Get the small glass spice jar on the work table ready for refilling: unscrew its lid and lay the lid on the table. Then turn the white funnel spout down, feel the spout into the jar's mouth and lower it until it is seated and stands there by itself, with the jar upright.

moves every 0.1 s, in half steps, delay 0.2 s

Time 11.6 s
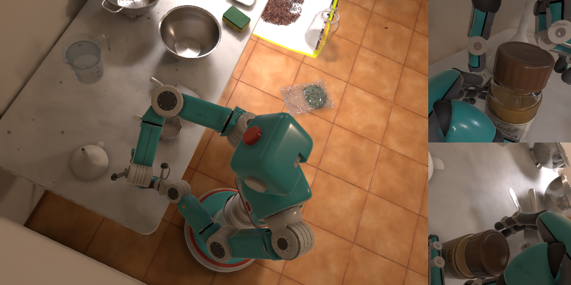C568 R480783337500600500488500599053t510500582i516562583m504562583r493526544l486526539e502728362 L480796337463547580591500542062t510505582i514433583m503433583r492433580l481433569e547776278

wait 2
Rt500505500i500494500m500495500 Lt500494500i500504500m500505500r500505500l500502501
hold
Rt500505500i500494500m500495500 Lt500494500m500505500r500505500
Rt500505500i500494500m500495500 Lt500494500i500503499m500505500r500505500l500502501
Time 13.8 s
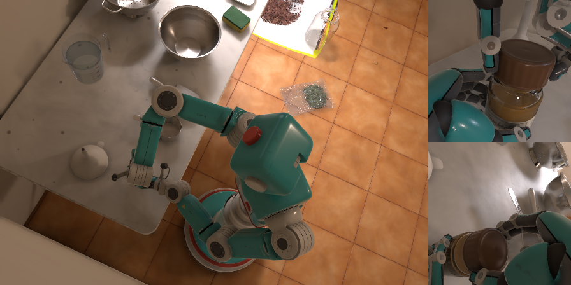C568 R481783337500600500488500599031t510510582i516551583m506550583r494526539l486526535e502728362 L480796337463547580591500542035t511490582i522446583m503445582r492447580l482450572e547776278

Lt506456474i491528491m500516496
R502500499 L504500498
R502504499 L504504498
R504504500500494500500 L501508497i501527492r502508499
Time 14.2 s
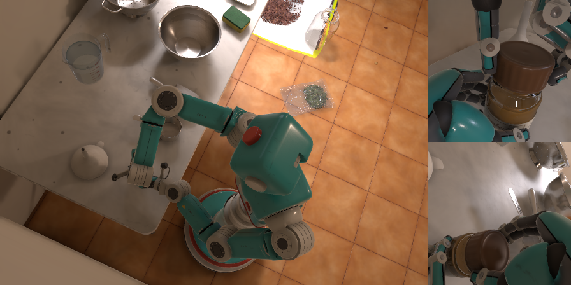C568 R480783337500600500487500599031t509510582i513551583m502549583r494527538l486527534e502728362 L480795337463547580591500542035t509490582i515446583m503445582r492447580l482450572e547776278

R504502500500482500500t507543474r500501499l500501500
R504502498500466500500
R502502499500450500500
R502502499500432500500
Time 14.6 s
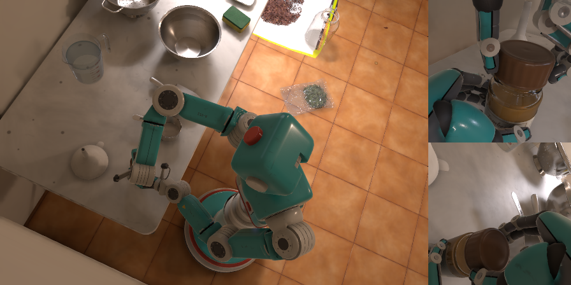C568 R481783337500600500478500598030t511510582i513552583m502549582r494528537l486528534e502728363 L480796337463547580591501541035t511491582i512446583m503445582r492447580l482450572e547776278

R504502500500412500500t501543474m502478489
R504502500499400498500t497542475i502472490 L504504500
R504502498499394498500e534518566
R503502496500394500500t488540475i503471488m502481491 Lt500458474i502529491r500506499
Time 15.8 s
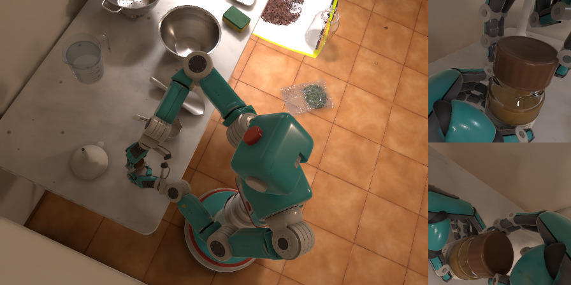C568 R481783337501600501425501434025t494516578i520549582m510552583r494528537l486528534e522733391 L480796337463548580591500542034t512493582i524450582m503447582r492449579l482450572e547776279

R501498502498404501500t522537478m494472486 Lt503454474i489525490
R502500499500398500500i493477492
R504500498500394500500t518539476i491476491m498473487 Lt504453472m500512497r501505500
R504500498499394498500
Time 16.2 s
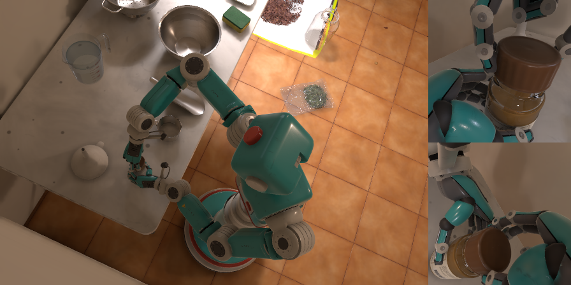C568 R480783338500600501485501401027t501514581i522550582m505551583r494528537l486528534e520733390 L480796337463548580591500542034t511493582i522450582m504447582r493448579l482450572e547776279

R504500498499394498500i496472489m500475488 Lt504454474i492524491
R504500498499394498500
R506500499499394498500t503541475i496471489m501479489
R507498501500394500500
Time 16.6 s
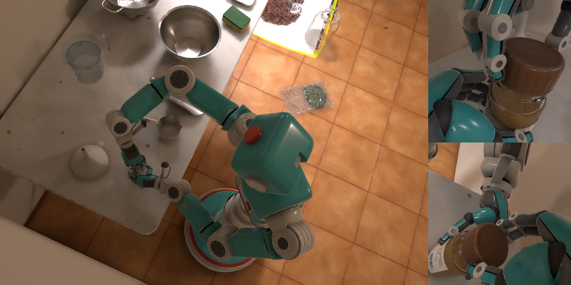C568 R480783337500600501558501419029t515511582i517553583m503548583r494528537l486528534e510733379 L481796337463547580591501542035t511494582i521450583m504448581r493448579l482450572e547776279

R505498502500394500500e472498436 Lt506452472m500511498
R504498500499394498500t499541475i499470488
R504498500499396498500e485492449
R505498502500398500500t496541475m504481489
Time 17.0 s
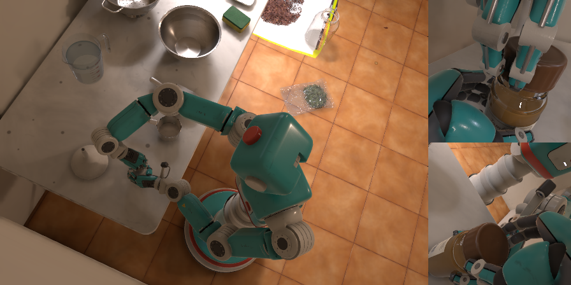C568 R480783337500600500599501483028t519512582i512553583m499545582r494528537l486528534e503734366 L480796337463548580591501542035t512493582i521450583m505448581r493448579l482450572e547776279

R505496502500410500500
R504496503502428499500
R504498503502458499500t507541476i495473490m502478488
R503498501500484500500
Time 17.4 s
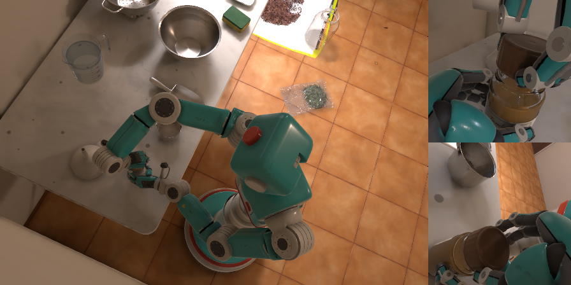C568 R480782337500600500587500550028t505512581i518551583m502549583r494528537l486528534e501732359 L480796337463548580591500542035t513492582i521448583m505447582r493448579l482450572e547776279

Rt517540477i493476490m500476487
Rt521539477i490478490
Rt522539476i491477489
R503494501
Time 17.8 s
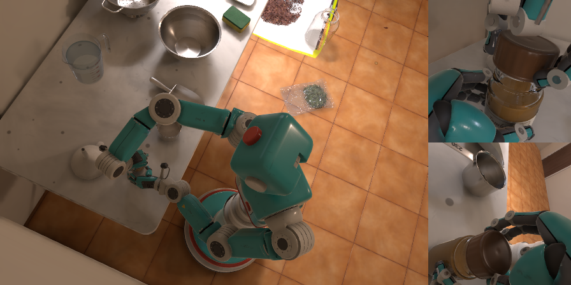C568 R480782337500600500580500560025t496514579i520548582m505549583r494528537l486528534e501732358 L480796337463548580591500542034t514492582i520448583m504446582r493448580l482450572e547776279

R503488501t520541474i493474488 Lt503455473i493527490m500513497
R504488500
R504492500
Rt514544472m499479489 Lt502455474i499527491r502506500
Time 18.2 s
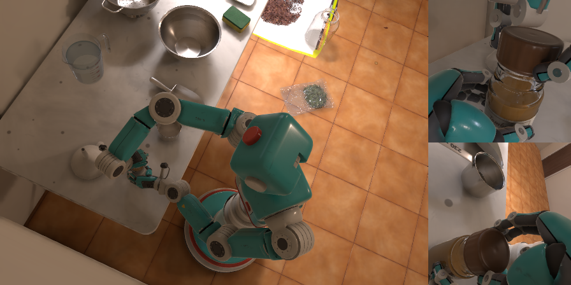C568 R480781337500600500580500560029t505511581i519550583m504548583r494528537l486528534e501731359 L480796337463548580591500542035t514491582i516447583m504446582r493448580l482450572e547776279

Rt510545472m499482490 Li501525492
R503498501i496473489m500484492 Li500526491r501505500
Rt498541480i497476491m501489495
Rt492533489i498481494m502495498r500501499l500500499
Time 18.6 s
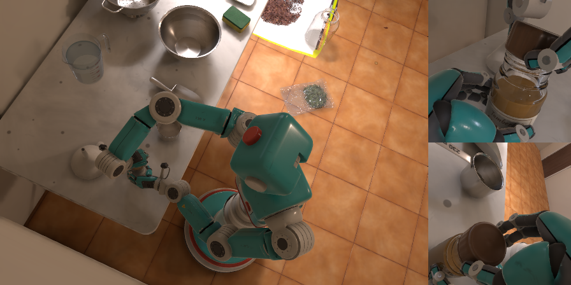C568 R480781337500600500580500560028t522509581i516550583m502543581r494528537l486528534e501731359 L480796337463547580591501542035t514491582i514446583m505446582r494447580l482450572e547776279

Rt485522496i500487497m502500500
Rt483514498i501491499m502502500
Rm502500499
Rt496512498i500490499
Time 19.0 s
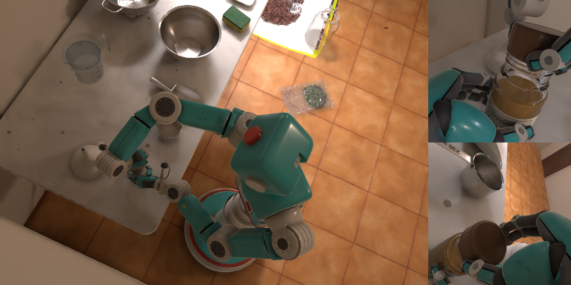C568 R480781337500600500580500560030t516510582i514552583m503546582r494529536l485528533e501731359 L480796337463547580591500542035t514491582i516446583m506446582r494447580l482450572e547776279

Rt503510499i499491499
R504496500500502500500t506511499m501494499r500500501l500500501 Lt500466487i498519495m499509498r500504500
R503492501500508500500t506513498 Lt499491499i499505500m500502500r500501500
R499488503500518500500m501496499 Lt500502500i500499500m500499500r500499500l500498500
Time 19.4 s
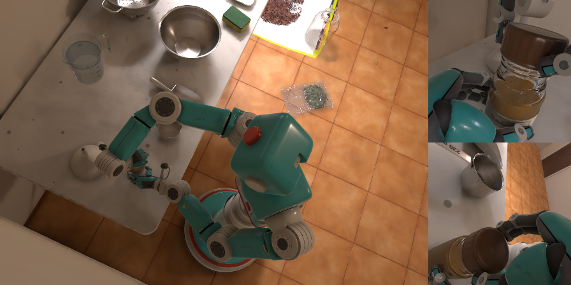C568 R480781337500600500580500560032t507509582i516552583m504549582r494529536l485528533e501731359 L480796337463547580591500542035t513491582i516446583m506446582r494447580l482450572e547776279

R496484509500536500500t503514498e500496500 Lt500504499i501497500m501497500r500496500l500496500
R493484517500554500500t501513498e500496504 Lt499507499i501494500m500494500r500493500l500493500
R489488526501572502500 Lt498518498i500485499m499485500r499484500l500487497
R482494531501586502500t499513498i498491498 Lt497513500i499488499m498488500r498489500
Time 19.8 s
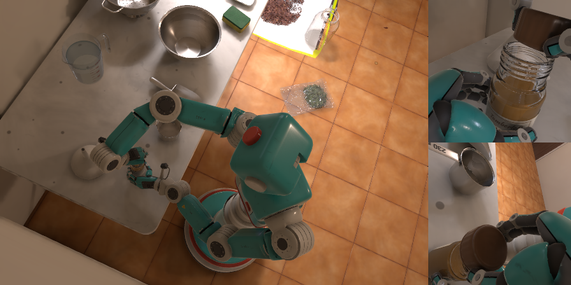C568 R479778339501600500590500543032t512509582i516552583m504548582r494529537l485528534e501730359 L480797337463547580591500542041t514495582i516444583m506443582r494444580l482447572e547776279

R481500537500594500500 Lt497506500i498495499m498495500r498495500
R480504539500596500500t499515497i498490498m500496499 Lt498498501m498501500l500497499
R481508537500598500500t500517497i498489498m500495499 Lt499497501i499502500
R481514534500598500500t501518497m500494499e512512528 Ll500499499
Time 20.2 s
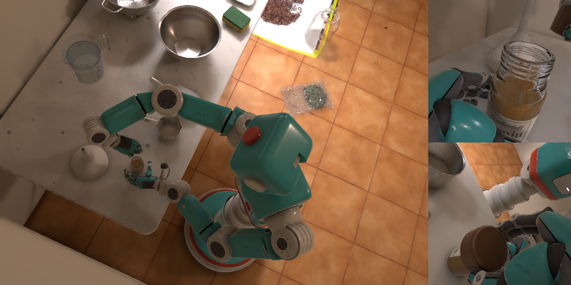C568 R474778346500600500598500479032t510509582i516552583m504548582r494529537l485528534e502732364 L480797337463547580591500542063t511508581i515432583m504432583r492432581l482436570e547777278

R486524530500598500500e516510537 Ll500499499
R489536523501598502500e524514544 Lt500499500e492492497
R492550520501598502500m501494498e529518548 L503496496
R495556516500598500500e532516545 L505494493
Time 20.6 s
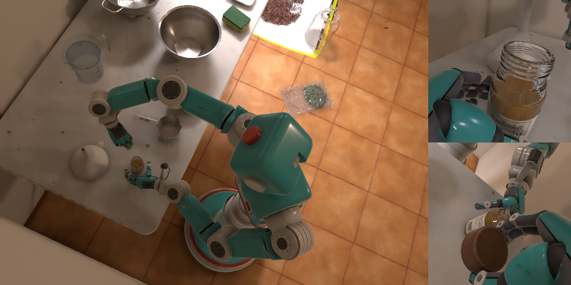C568 R470782354500600500558500419031t509509582i516552583m504548583r494529537l485528534e506734372 L480797337463547580591500542063t510506582i514433582m503433583r492433581l482436570e548776278

R496560513500598500500 L511488486e490492476
R496558511500594500500 L515480477e486486460
R496550509500586500500 L517474467e489486452
R497542508501574502500 L520470461e497488450
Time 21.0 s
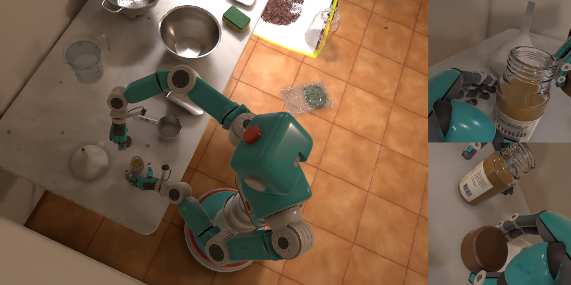C568 R468795357500600500489500401031t510509582i516552583m504548583r494529537l485528534e513737383 L481795335463547580591500542062t510505582i514433582m503433583r492433581l482436570e546775275

R500530504501556502500 L521470462e502490454
R502518499501540502500 L518474469
R502510499501526502500 L514482479
R502504499498514501500 L509490487
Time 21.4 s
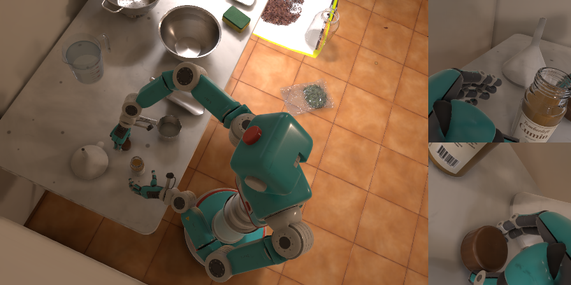C568 R467804359500600500443500418031t510509582i516552583m504548583r494529537l485528534e517739387 L485789327463547580591500542062t510505582i514433582m503433583r492433581l482436570e546773264

hold
hold
L502498499
hold
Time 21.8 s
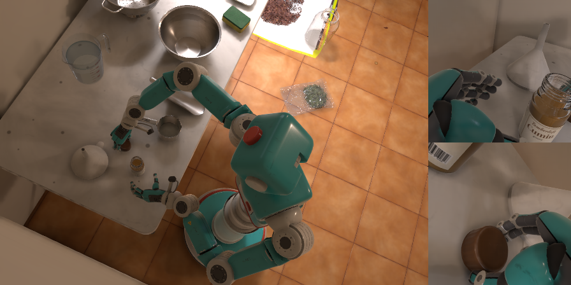C568 R467805359500600499435499424031t509509582i516552583m504548583r494529537l485528534e518739387 L486787325463547580591500542062t510505582i514433582m503433583r492433581l482436570e546772261

R504498498
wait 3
R504498498500500500500t502514498i498491499m501496499 L502498499506500499500
Rt501505500i499497500m500499500 L501496497512500496500
Rt500499500i500501500m500501500 L500494496520500495500
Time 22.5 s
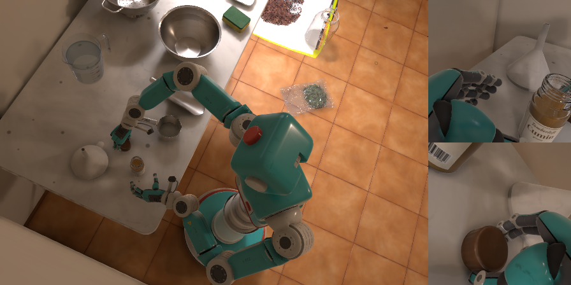C568 R467805359500600499435499424031t509509582i516552583m504548583r494529537l485528534e518739387 L486787325463547580591500542062t510505582i514433582m503433583r492433581l482436570e546772261

Rt500497500i500503500m500503500 L499492494529500492500
Rt500495500i500505500m500506500 L498490492541502488500
R504496498t500489500i500510500m500515500r500499503l500499502 L498490492550502488500
R504486498t500488499i500507500m500516499l501498503 L497488490555502485500
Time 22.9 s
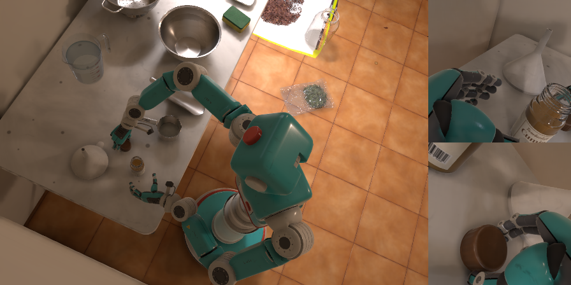C568 R467805359500600499435499424035t510507582i515554583m504550583r494529537l485528534e518739387 L485786324465534588591487541062t510505582i514433582m503433583r492433581l482436570e548773260

R504472498t500494499m500514499r500499503l500499502 L497488490561502483500
R503452496500502500500t501500500m500502500r500499502l501499502 L497486490563502484500
R500438496496508500500t500503501m500497501r500500502l501499502e521492514 L498488492563500484500
R493436495487524500500r500499503l500499503e520494517 L499488494561502483500
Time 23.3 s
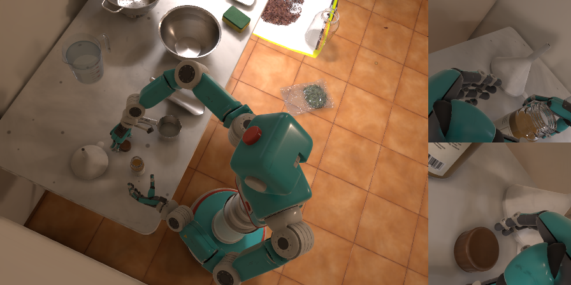C568 R466801359500600499435499424057t510497582i515562583m504567582r494528540l486526536e518738388 L484783322469498595588461528062t510505582i514433582m503433583r492433581l482436570e551776259

R484440495479540497500t500502500m500497500r500500501l500500501 L497486495561502483500
R474450489466558495500r500500501l500500501 L496486493561502483500
R469460484459570494500r500500501 L497486495561502483500
R470468486459570494500 L498488496555500485500e493498513
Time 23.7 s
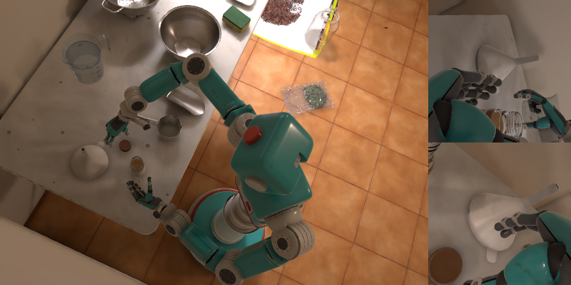C568 R463788358500599487420492441052t510500583i515562583m504562583r494527543l486526539e523735392 L483779321467460585581442504062t510505582i514433582m503433583r492433581l482436570e553778261

R475474486462566495500 L500488496549500486500
R477476485462562497500 L500488496546500488500
R477476485462562497500e493510495 L499488498542502490500e495498512
R477478485462562497500e489514492 L499490498539502489500e486494507
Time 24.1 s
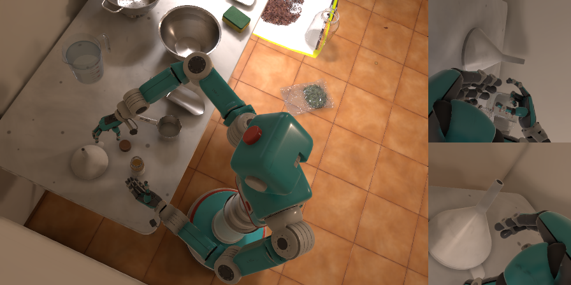C568 R456782354490591461402485490052t510500582i515562583m504562583r494527544l486525539e523735392 L482776319461434564574437479062t510505582i514433582m503433583r492433581l482436570e552778264

R476478488462562497500e485512488 L501490497538502490500e486492507
R475476486462562497500 L500490496535500489500
R480480488470554498500 L501490497528500493500
R487484491479536499500 L502494499518500495500
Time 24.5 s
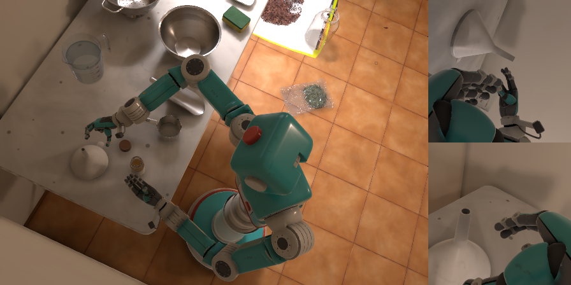C568 R450777351471579446408492538052t510500582i515562583m504562583r494527544l486525539e522737391 L481774318456421543569440460062t510505582i514433582m503433583r492433581l482436570e551778266

R495492494488520499500 L503496501510500497500
R501496497
hold
L504498498
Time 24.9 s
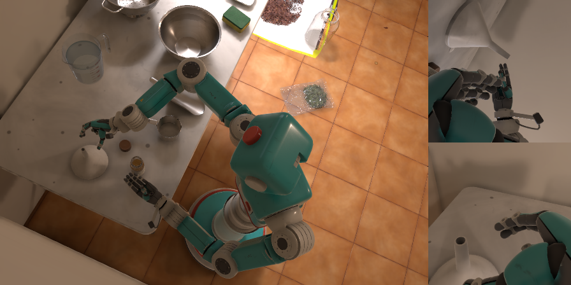C568 R447775349459572444419499559052t510500582i515562583m504562583r494527544l486525539e519738388 L480773318453418533567443453062t510505582i514433582m503433583r492433581l482436570e551778268

R502498499500500500500
Rt500499500m500499500
Rt500497500i499503500m499491498
Rt500495500i496505500m499477488
Rt500494499i495506499m500470473
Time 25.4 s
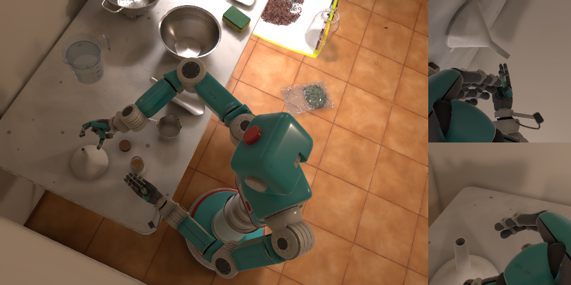C568 R446774350459572444419500559052t510500582i515562583m504561583r494527544l486525539e519738388 L480773318453418533567442453062t510505582i514433582m503433583r492433581l482436570e551778268

Rt500495499i496504499m501478471
Rm501490479
hold
hold
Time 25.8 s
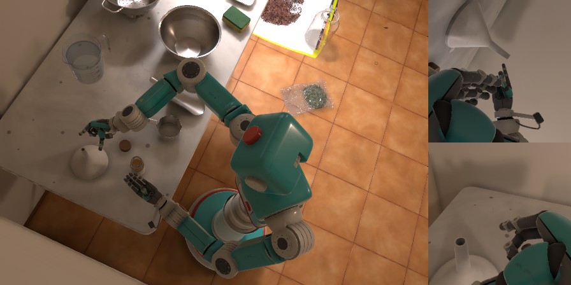C568 R446774350459572444419500559046t510493581i511568582m504530555r494527544l486525539e519738388 L480773318453418533567442453062t510505582i514433582m503433583r492433581l482436570e551778268

Rm500500499
hold
Lt500501500i500499500r500505500l500499500
Lt500502500i501498500m500499500r500525495l501513503
Li501498500m501498500r501537480l503533495
Lt500502500m501497500r501532467l504538477
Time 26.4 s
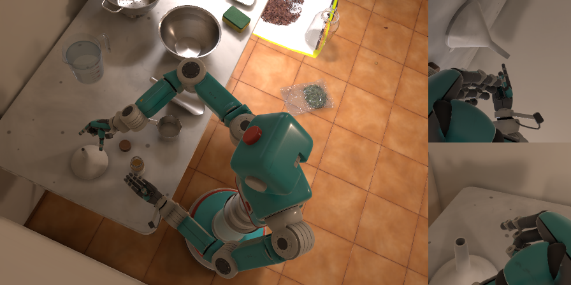C568 R446774350459572444419500559047t510492581i510569582m504529549r494527544l486525539e519738388 L480773318453418533567442453062t510505582i514433582m503433583r492434581l482435570e551778268

Li501499500r502516469l503524469
hold
Ll500499489
Rt500501500i500499500 Lt500499500i500501500m500501500r500500498
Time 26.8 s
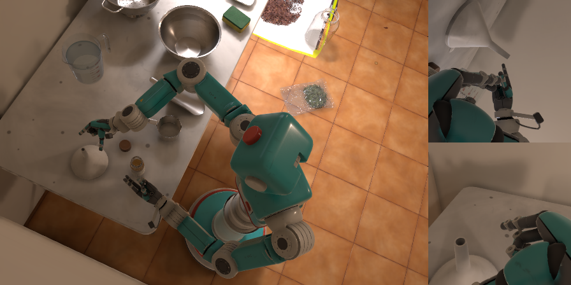C568 R446774350459572444419500559047t510492581i510569582m504529549r494527544l486525539e519738388 L480773318453418533567442453063t510508581i515431582m504430583r493473550l486475551e551778268

R503502496t500514501i500488501 Lt500485501i500512501m500512500l500500498
R500508491t500514501i500486501 L499498498i500513501
R495516485t500513500i500487500 L496498496500498500500t500487500i500512500m500511500
R489522479498500501500t500509500i499496500 L496498496500496500500t500499500i500499500m500502500
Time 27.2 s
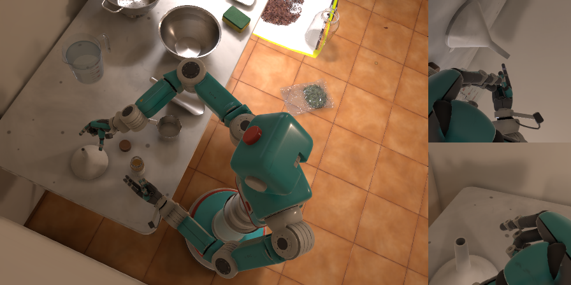C568 R446775349459572444419500559042t510496582i510566583m504529549r494527544l486525539e519738388 L481773318453418533567442453061t510504582i516434583m504433583r494473544l486474540e551778268

R490524476t500501500i500496500 L496500496t500492499i500504499m500506499r500500499l500500499
R492520479t500501500i500497500 L496500496501496502500t500497500i500504500m500505500r500500499
R495514487t500501500 L496498497i500503500m500505500r499500500
R498508492t500499500i500499500 L497498499500498500500t500497500i500501500m500501500r500500501
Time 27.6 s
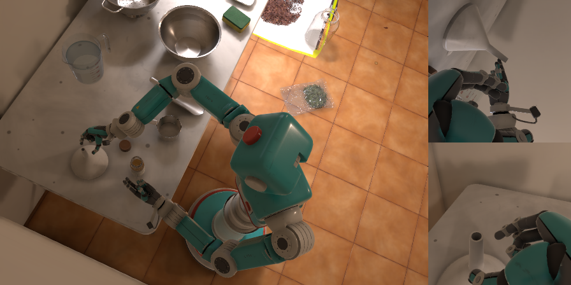C568 R444779345458571443419500559023t510509582i510554583m504529549r494527544l486525539e515740385 L479773317452418532568442454040t510493582i516443583m504443583r494473544l486474540e550777268

Rt500505499i500493499m500500499 L499498498t500501500i500502500m500501500
Rt500501500i500499500m500500499 Lt500501500i500502500
R504498498t501508499i501493499r500500499
Rt500499500i500503500m500500501r499500500
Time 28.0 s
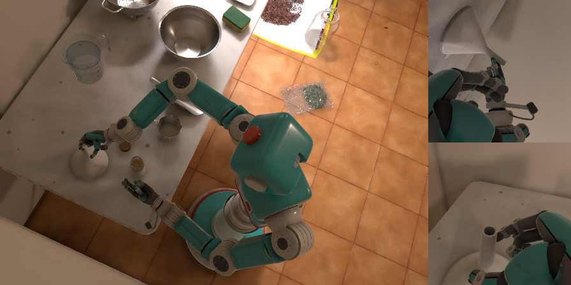C568 R443782344458571443419500559020t510509582i510550583m504529549r494527544l486525539e513741383 L477773317452418531569443455031t510489582i516447583m504447583r493474544l486474539e549777269

Rt500501500i500501500m500500501
Rt499503500i499497500
Rt500504500i500496500
Rt500504500i500496500
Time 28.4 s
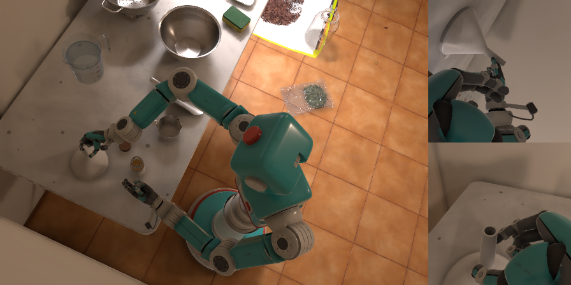C568 R443782343458571443419500559017t510512582i510549582m504529549r493527543l486525539e513741383 L477773317452418531569443455032t510490582i516448583m504448583r494473544l486474539e549777269

Rt500504500i500496500
Rt500504500i500496500
Rt500504500i500496500
Rt500502500i500500501
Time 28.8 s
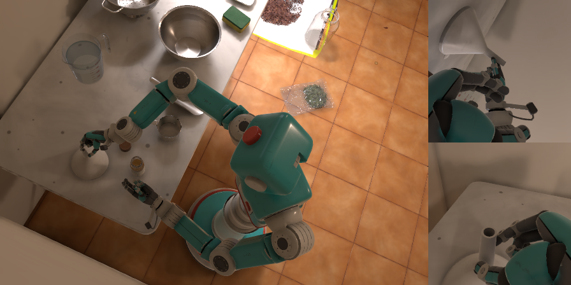C568 R443782343458571443419500559010t510517582i510544583m504529549r493527543l486525539e513741383 L477773317452418531569443455032t510490582i516448583m504448583r494473544l486474539e549777269

Rt501504499i501495499m500500499
Rt501509497i502489496m500500498r500500498l500501499
Rt501513496i502485494l501500498
Rt501513496i502487495m500500498
Rt501515495i502487495m500500498r500500498l501500498
